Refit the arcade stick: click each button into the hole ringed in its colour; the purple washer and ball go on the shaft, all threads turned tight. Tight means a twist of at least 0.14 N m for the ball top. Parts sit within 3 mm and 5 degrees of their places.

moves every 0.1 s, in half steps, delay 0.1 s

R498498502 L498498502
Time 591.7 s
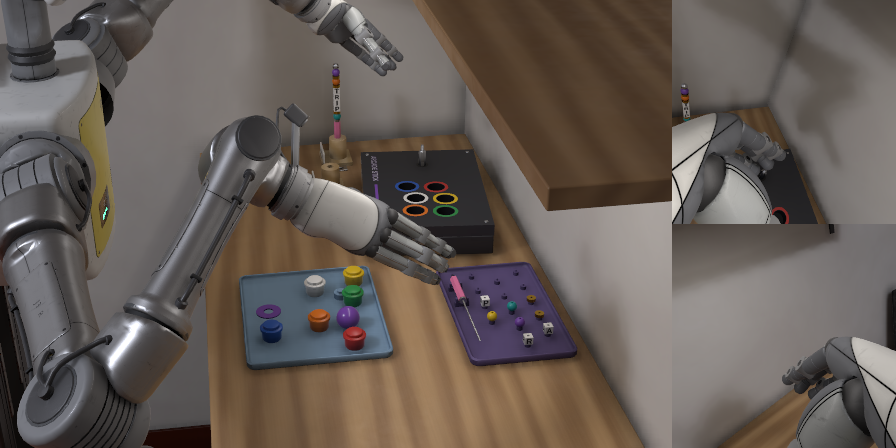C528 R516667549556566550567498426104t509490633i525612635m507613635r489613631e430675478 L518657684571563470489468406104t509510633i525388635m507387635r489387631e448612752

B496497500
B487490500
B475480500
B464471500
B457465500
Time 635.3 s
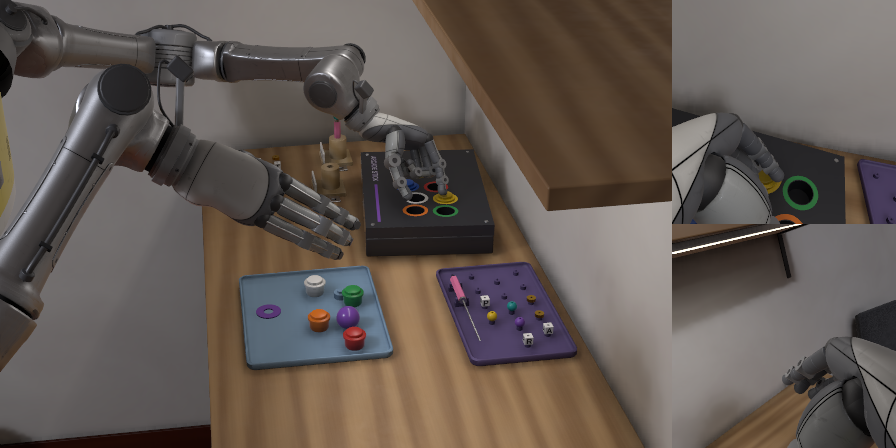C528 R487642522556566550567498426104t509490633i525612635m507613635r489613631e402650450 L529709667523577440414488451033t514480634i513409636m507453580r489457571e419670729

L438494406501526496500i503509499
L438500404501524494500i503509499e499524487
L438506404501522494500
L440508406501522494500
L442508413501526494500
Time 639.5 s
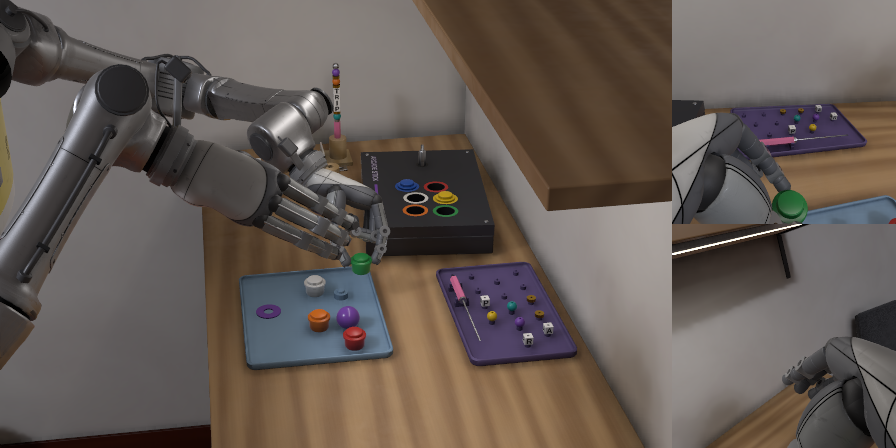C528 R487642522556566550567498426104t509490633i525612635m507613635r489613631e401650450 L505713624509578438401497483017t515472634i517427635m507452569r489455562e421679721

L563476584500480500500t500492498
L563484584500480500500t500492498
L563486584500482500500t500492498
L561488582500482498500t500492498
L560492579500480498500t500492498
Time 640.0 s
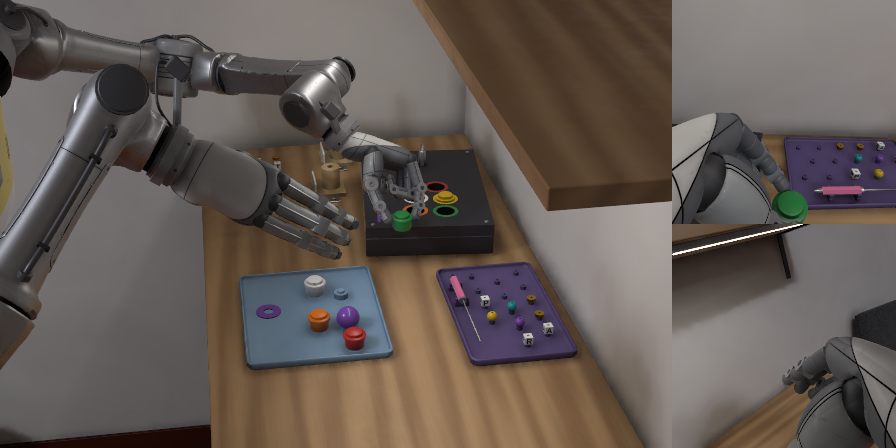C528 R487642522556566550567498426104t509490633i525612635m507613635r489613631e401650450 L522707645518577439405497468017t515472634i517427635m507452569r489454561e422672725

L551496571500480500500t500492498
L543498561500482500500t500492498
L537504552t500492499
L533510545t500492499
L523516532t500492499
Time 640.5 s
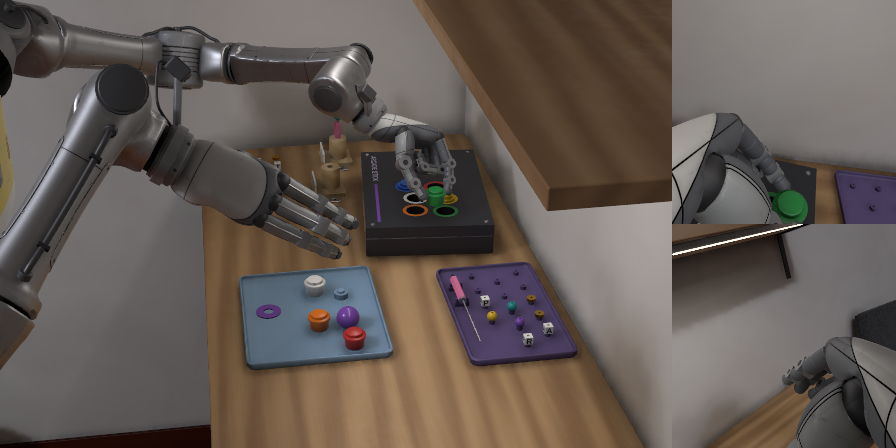C528 R487642522556566550567498426104t509490633i525612635m507613635r489613631e401650450 L536706663527577442411497455017t515472634i517427635m507452569r489454561e424669725

L512516517t500492498
L503510507t500492498
Lt500492498
Lt500492498
Lt499492498
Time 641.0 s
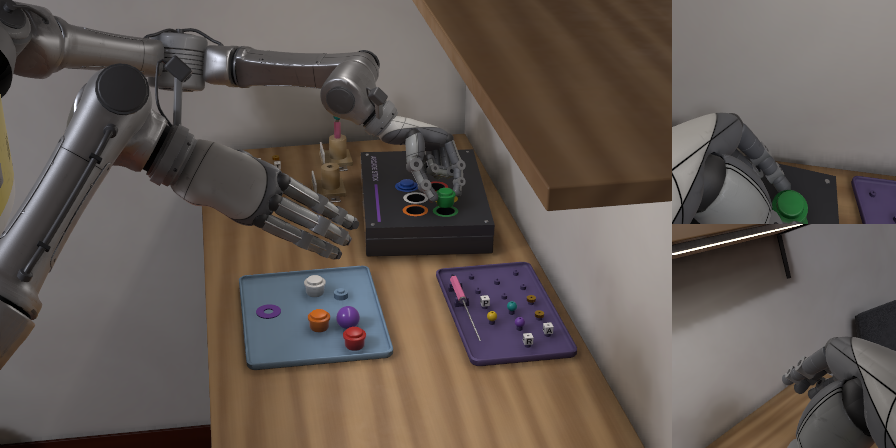C528 R487642522556566550567498426104t509490633i525612635m507613635r489613631e401650450 L539709668527577443411497454017t515472634i517427635m507452569r489454561e424670724

Lt499492498
Lt499492498
Lt499492498
L498496500t499492499
Lt499492499
Lt499492499
Lt499492498
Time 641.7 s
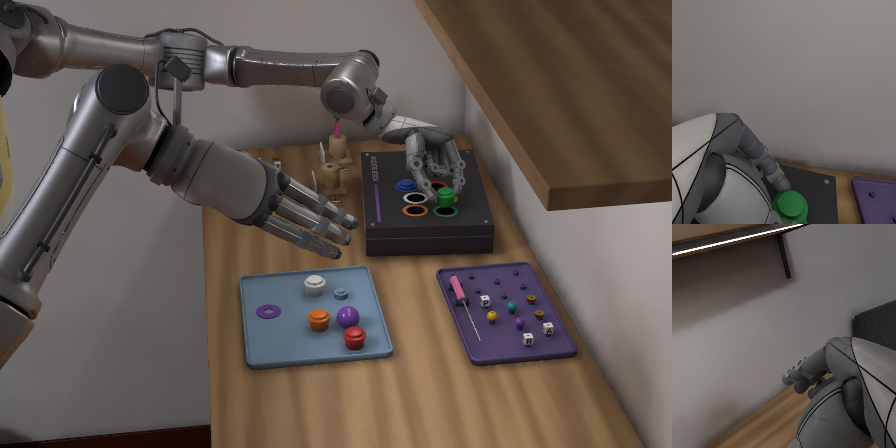C528 R487642522556566550567498426104t509490633i525612635m507613635r489613631e401650450 L539709667527577443411497454017t515473634i517427635m507452569r489454561e424670724

L498498500t499492498
L498500500t499492498
L498502500t499492498
L498508500t499492498
L498512500t499492498
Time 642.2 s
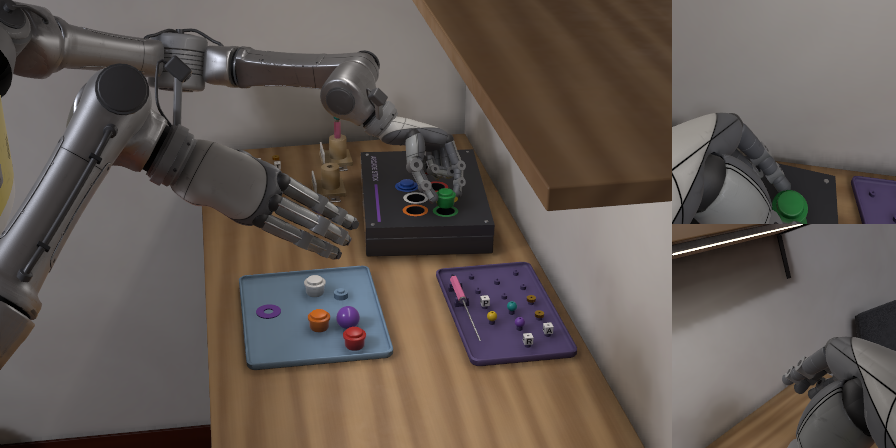C528 R487642522556566550567498426104t509490633i525612635m507613635r489613631e401650450 L540710667527577443411497454017t515472634i517427635m507452569r489454561e425670724

L498514500t499492498
L498514501t499492498e500516490
L498512501t499496499i500504499
L498508501t500500501i500501500
L498502501t500501500i500499500
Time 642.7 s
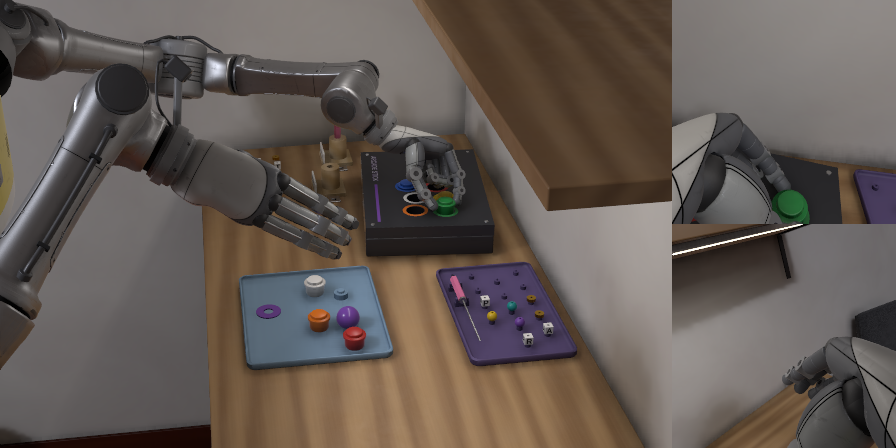C528 R487642522556566550567498426104t509490633i525612635m507613635r489613631e401650450 L540713667527577443411497454017t515473634i516427635m507452569r489454561e424673723

L498500500
L498500500t500501499i500499500
Li500499500
L498498501t499504500i500496500
Lm500500501r500500501
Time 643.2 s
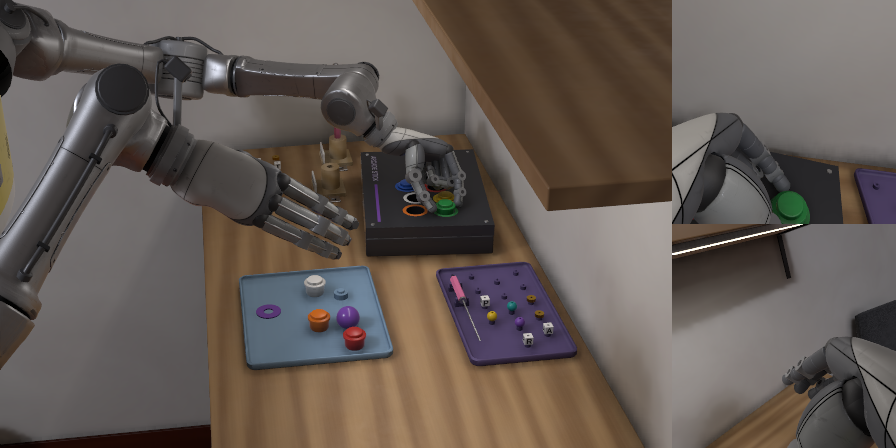C528 R487642522556566550567498426104t509490633i525612635m507613635r489613631e401650450 L540714667527577443411497454020t514475634i516425635m507452569r489454561e424673722

Lm500501505r500502505
L498490500t500501500m500500506r500503507
L496476499i500499500m500500507r500502507
L484472496497500503500m500500506r500501505
L468480488493500513500m500501505r500500503
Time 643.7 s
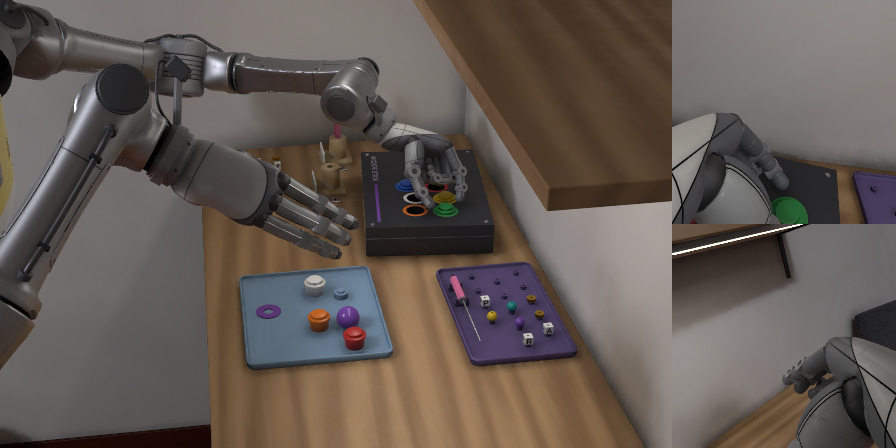C528 R487642522556566550567498426104t509490633i525612635m507613635r489613631e401650450 L539711667527577443411497454025t514478634i516421635m507452576r489457568e424672723

L464498486492500519500r500500502
L476512490495500513500m500500502
L488524497497500505500r500500501
L494532499
L496540499
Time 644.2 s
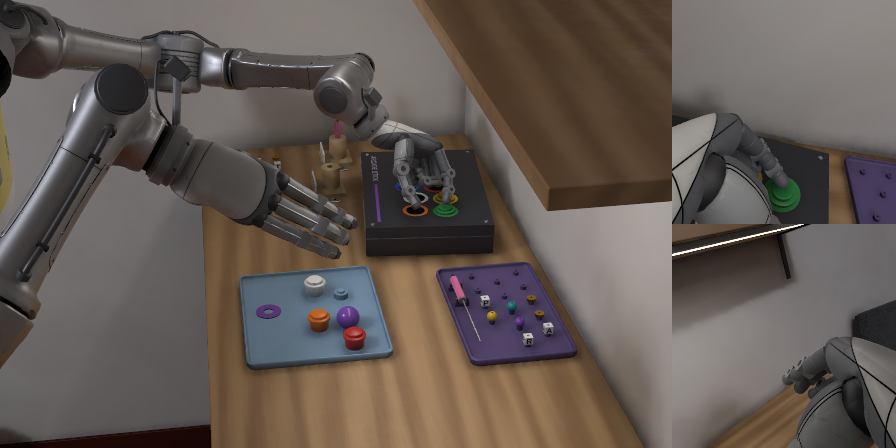C528 R487641522556566550567498426104t509490633i525612635m507613635r489613631e401650450 L534711665521576439412488454025t514478634i518421635m507453580r489457571e423671725

L495548497i498499501
L495550497
Li497497502
Li496496502
Li495495502
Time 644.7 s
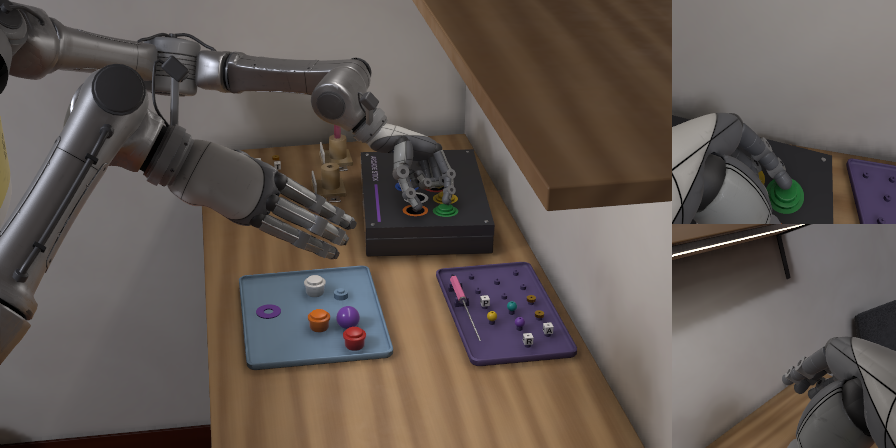C528 R486641522556566550567498426104t509490633i525612635m507613635r489613631e402650450 L534712666524576439412491454023t514478634i520425635m507453580r489457571e422673724

Li494493502
L492538492t500502500i493490501
L492522492i492488501
L485504486i493488501
L469482476t500501500i492489500
L445474461501504506500i494492500
